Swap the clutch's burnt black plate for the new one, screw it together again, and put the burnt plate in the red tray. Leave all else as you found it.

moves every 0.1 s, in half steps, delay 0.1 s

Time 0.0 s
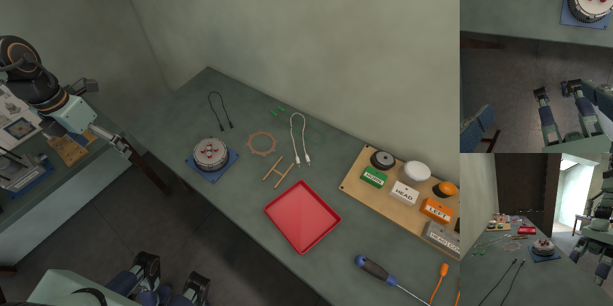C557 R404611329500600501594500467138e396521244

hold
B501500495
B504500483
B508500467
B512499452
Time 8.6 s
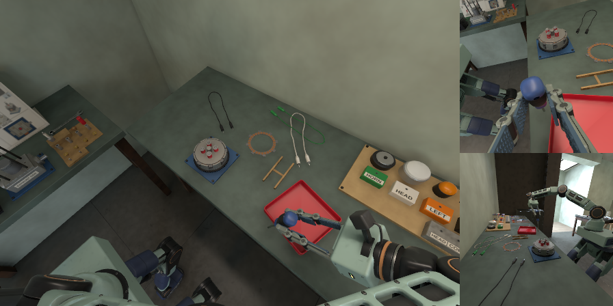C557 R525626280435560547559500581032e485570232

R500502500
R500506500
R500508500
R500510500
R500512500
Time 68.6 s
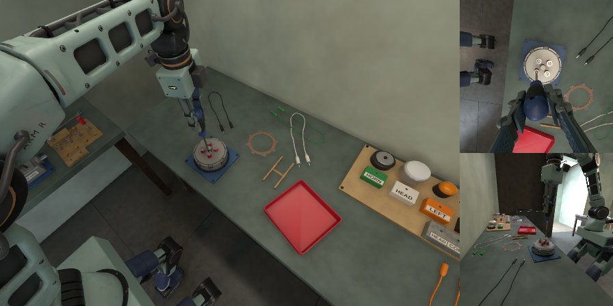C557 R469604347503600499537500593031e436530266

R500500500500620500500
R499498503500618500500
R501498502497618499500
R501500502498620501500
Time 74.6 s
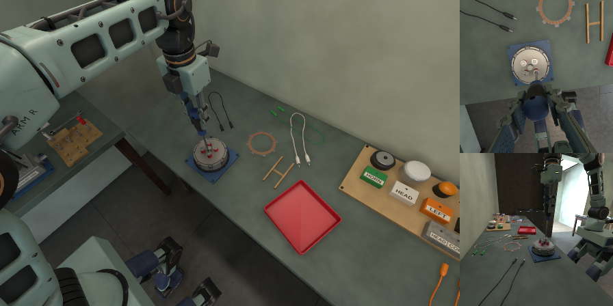C557 R469604347498600498576500435031e432530270

R500498500500620500500
R500500500500620500500
R503500501499618498500e493496497
R502500499499618498500
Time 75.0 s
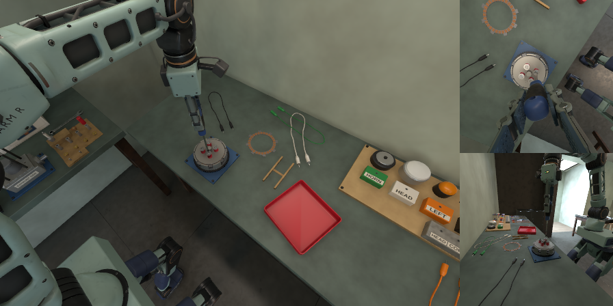C557 R469604347497600500496500400031e429529271

R502498499500620500500
R500498500500620500500
R502498499499614498500
R501500497499602498500
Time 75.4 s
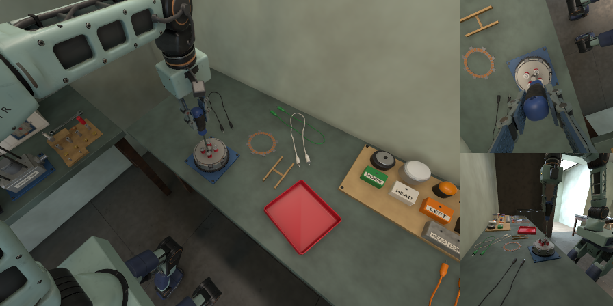C557 R469604347498600502427500432031e427528270

R499502498500578500500
R500510500500546500500
R500516500
R500512500
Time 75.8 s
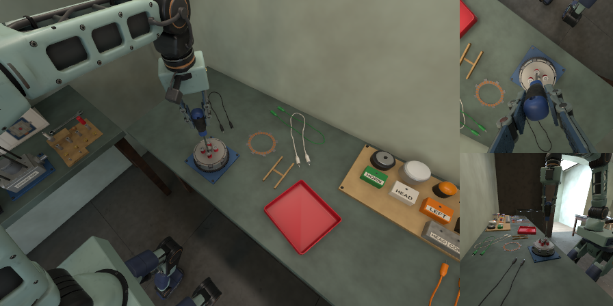C557 R470605347500600503401500485031e425528270

R500504500500500500500
hold
hold
R500502500500450500500
R500504500500402500500
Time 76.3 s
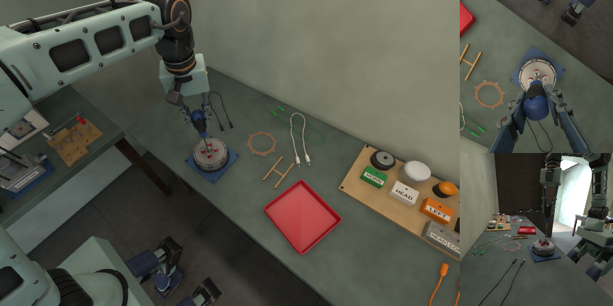C557 R470606347500600503401500485031e425528271

R501504502500386500500
R501504502500382500500
R500504500500382500500
R500504500500380500500
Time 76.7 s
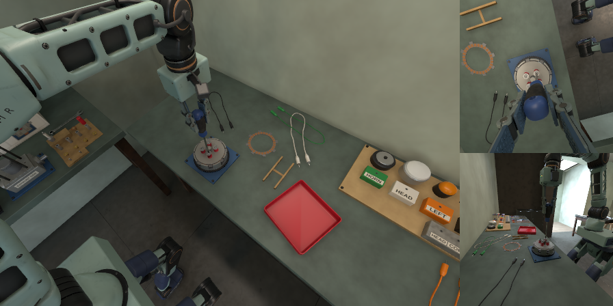C557 R469606347498600501441500419031e427529271

R500504500500382500500
R500504500498384501500
R499504498500380500500
R499504498500382500500e520504494
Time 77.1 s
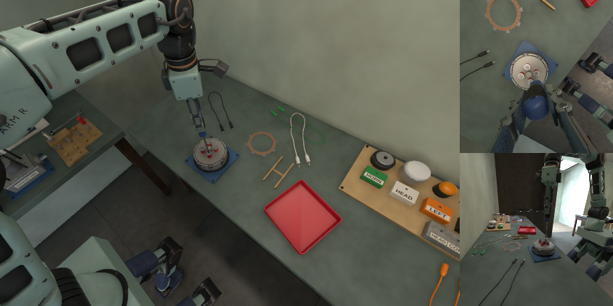C557 R469606347498600499526500404031e430529271

R499504498498384501500
R501504497498380501500
R501504497498382501500
R501504497498384501500
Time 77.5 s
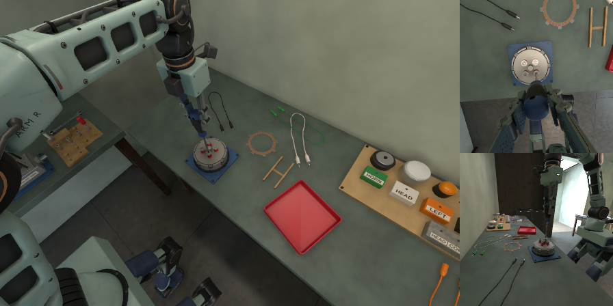C557 R469606347499600498591500459031e433530269

R501504497498382501500
R501504494500380500500
R502504496500382500500
R503504498498382501500
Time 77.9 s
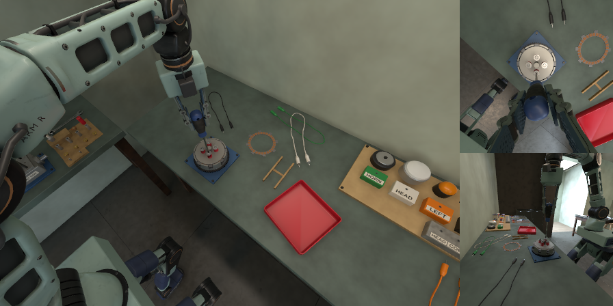C557 R469606347501600498590499544031e435530267

R503504498498382501500
R502502496500392500500
R501496497500432500500
R502488499499476498500
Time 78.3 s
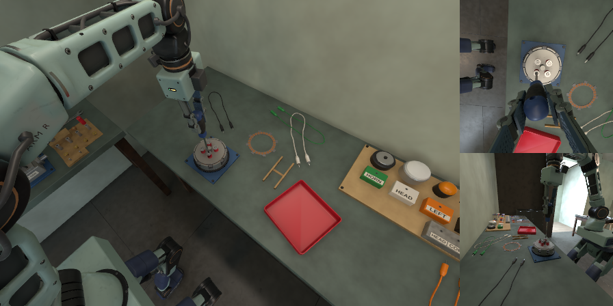C557 R469606347502600500525500597031e438530265

R500486500
R500488500500508500500
R498494501500548500500
R497498502500592500500
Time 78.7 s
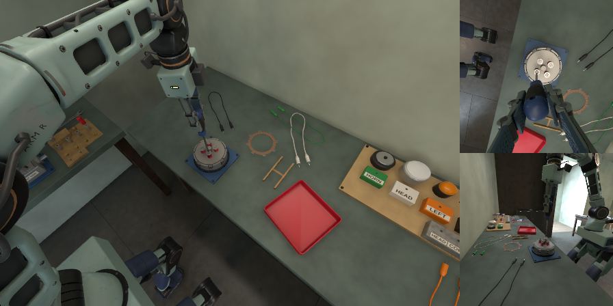C557 R469604346503600500517500599031e438530264

R495498503500612500500
R496498505500614500500
R495500506500616500500
R493500507497614499500e496504512
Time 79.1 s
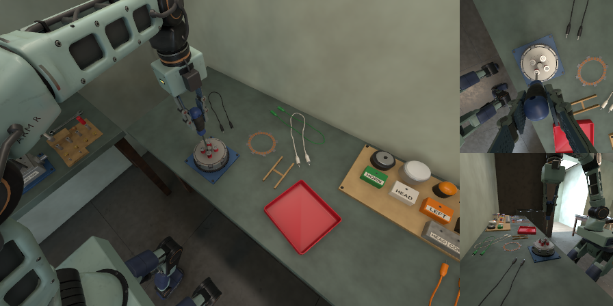C557 R468603347502600498580500559031e435530267

R491500508497616499500e496504512
R493500507500618500500e492502510
R491500508500616500500
R491500508500614500500
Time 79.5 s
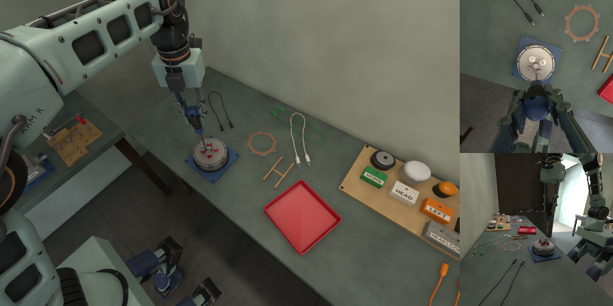C557 R467604349499600497597500476031e434530270

R494502509499616498500
R493502507499616498500
R493500507500616500500
R493502507500616500500
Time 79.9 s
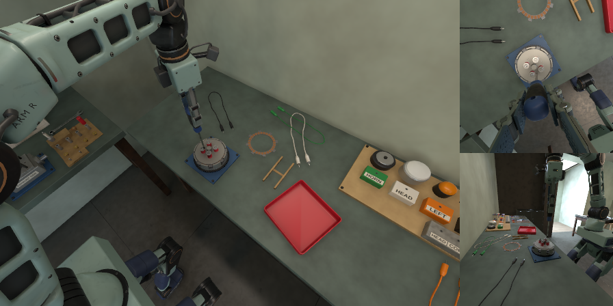C557 R465604351498600498545500411031e431530272

R495502506500614500500
R495502506499614498500
R495502503499616498500
R497504502499616498500
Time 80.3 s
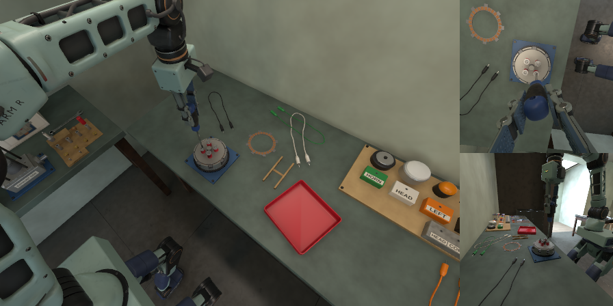C557 R464604352497600501460500408031e427530273

R498502501500616500500
R497500499500608500500
R497500499500568500500
R500500500499524498500
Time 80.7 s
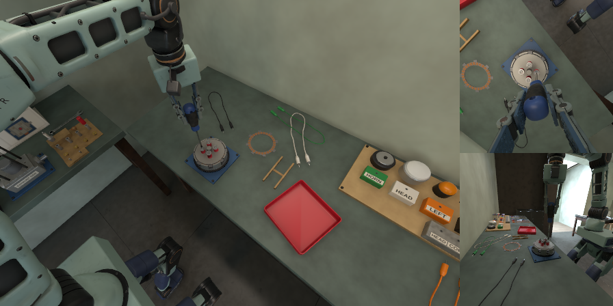C557 R463605352499600503405500469031e424529273

hold
hold
R500502500
R501504502
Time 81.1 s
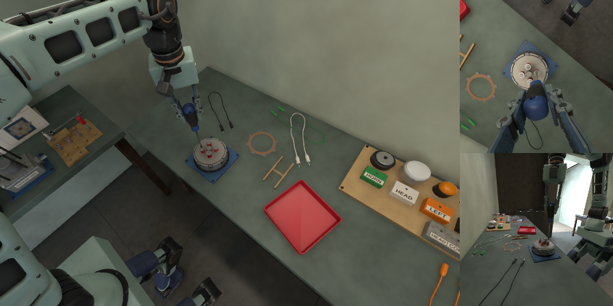C557 R463605352500600502402500480031e423529273

R501506502
R500506500
R499506498
R500506500
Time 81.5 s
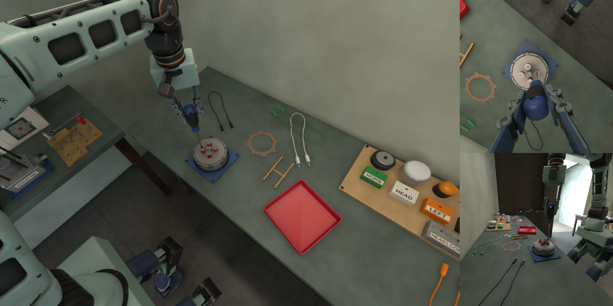C557 R463606353500600502402500480031e423529274

R500504500
hold
hold
R500506500500452500500
R498508501500404500500
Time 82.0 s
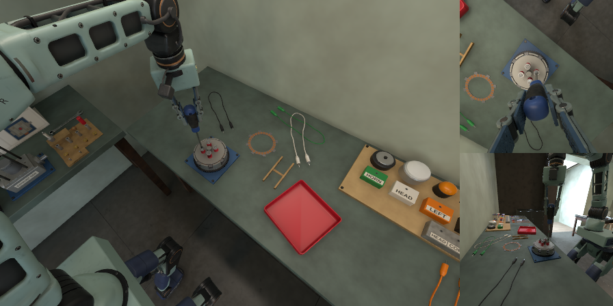C557 R463607353499600503402500480031e423529274

R498508501500388500500
R498508501500384500500e522504497
R499506498500384500500
R499506498500384500500
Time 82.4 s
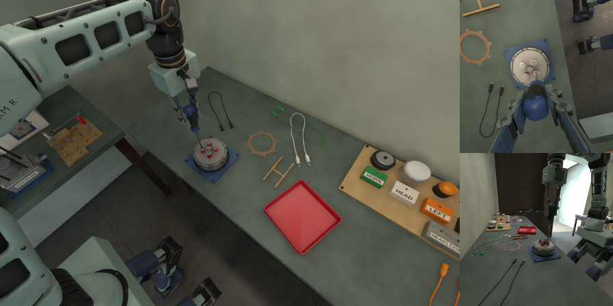C557 R463607353499600502444500417031e426529273

R499504498500384500500
R500504500498386501500
R499504498498382501500
R501504497500384500500
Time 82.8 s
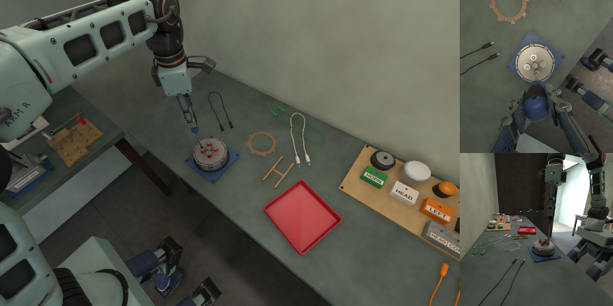C557 R462607353498600500526501403031e430530273

R499504496500384500500
R501504497500384500500
R501504497500386500500
R502504496500388500500
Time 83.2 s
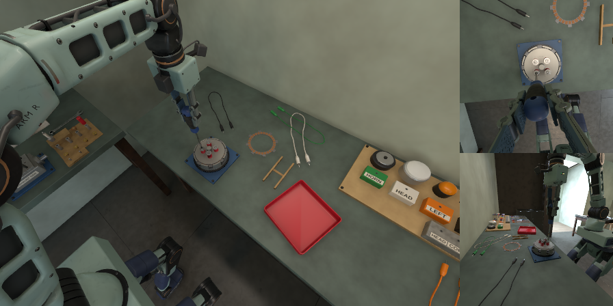C557 R462607352499600499585500448031e432530272

R503504498497386499500
R502504499499386498500e521506495
R503504498500386500500
R503504498500384500500
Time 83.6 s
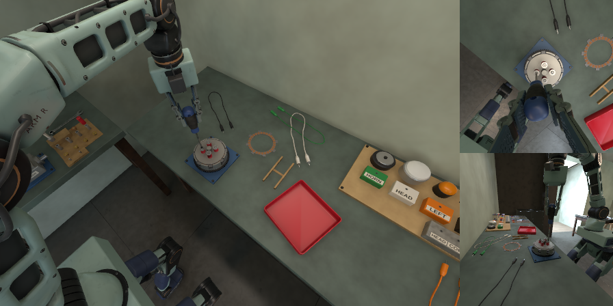C557 R462607352501600499592500539031e435531270

R504504499500386500500
R503502501499386498500
R504502499500384500500
R504502499500394500500
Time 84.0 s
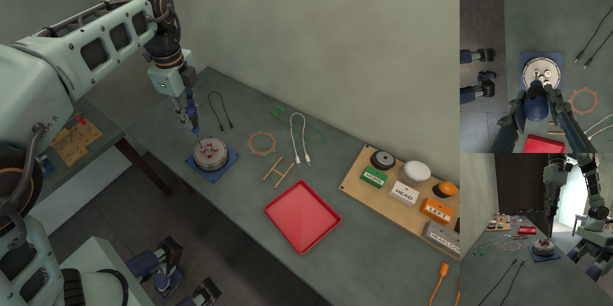C557 R463607352502600500530500595031e438532268

R502494499500432500500
R502486499499486498500
R499486498499546498500
R497494499499594498500
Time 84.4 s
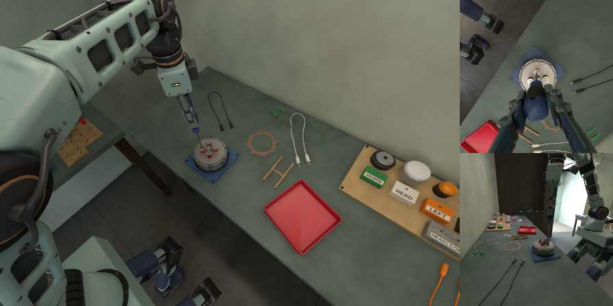C557 R463606352502600501480499598031e441532267

R497500499499614498500
R497500499500618500500
R498498501500618500500
R498498501500620500500
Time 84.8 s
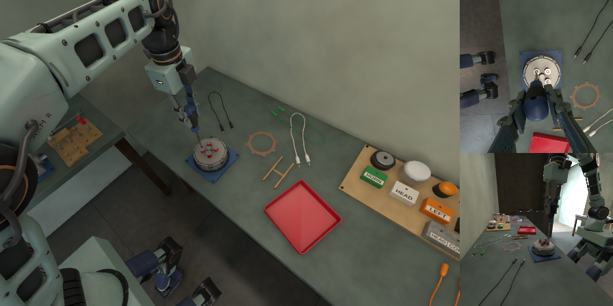C557 R463605352502600499556500583031e436531269

R497500502500618500500
R498498501500618500500e496500508
R498498501498616501500
R501500502498620501500
